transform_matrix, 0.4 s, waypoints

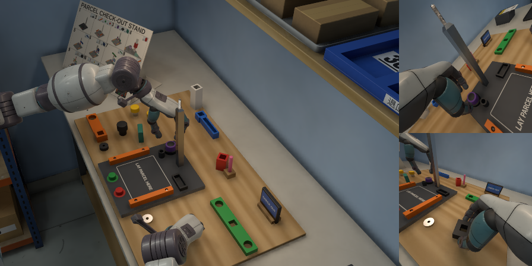R 560 -28 39, -8 40 -91, 96 27 3, 46, tips 21 24 153, 30 91 154, 6 91 155. L 689 331 102, 5 -2 -100, -87 49 -5, 41, tips 22 -28 153, 30 -89 155, 6 -90 155. Base. Camera 268 -699 1057, 35 67 -65, 90 -44 3
right matrix: -0.257 0.963 -0.080 0.560 0.877 0.267 0.399 -0.028 0.406 0.032 -0.913 0.039; gripper: 0.046; thumb: 0.021 0.024 0.153; index: 0.030 0.091 0.154; middle: 0.006 0.091 0.155
left matrix: -0.486 -0.873 0.046 0.689 -0.874 0.486 -0.020 0.331 -0.004 -0.050 -0.999 0.102; gripper: 0.041; thumb: 0.022 -0.028 0.153; index: 0.030 -0.089 0.155; middle: 0.006 -0.090 0.155
base: 0.000 0.000 0.000

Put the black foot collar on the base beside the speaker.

right matrix: -0.259 0.962 -0.082 0.560 0.878 0.270 0.396 -0.027 0.404 0.031 -0.914 0.038; gripper: 0.031; thumb: 0.023 0.050 0.147; index: 0.030 0.073 0.151; middle: 0.006 0.080 0.152
left matrix: -0.380 -0.925 -0.003 0.658 -0.914 0.376 -0.153 0.402 0.142 -0.055 -0.988 0.112; gripper: 0.032; thumb: 0.021 -0.030 0.153; index: 0.030 -0.085 0.155; middle: 0.006 -0.085 0.155
